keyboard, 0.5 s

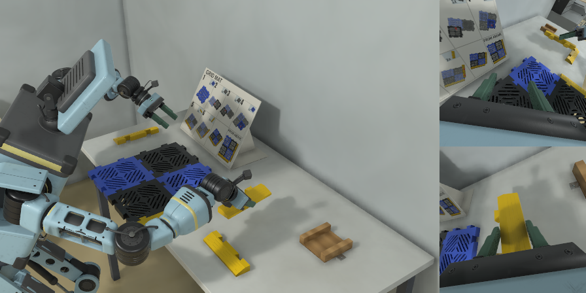R 60 1070 1455, 45 65 60, 64 23 -73, 54. L -221 987 1864, 76 57 -31, -38 1 -93, 66. Base. Camera 1978, -1 51 86, 100 3 0

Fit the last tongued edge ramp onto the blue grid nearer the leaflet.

R> a24 f9 w22 e1 x6
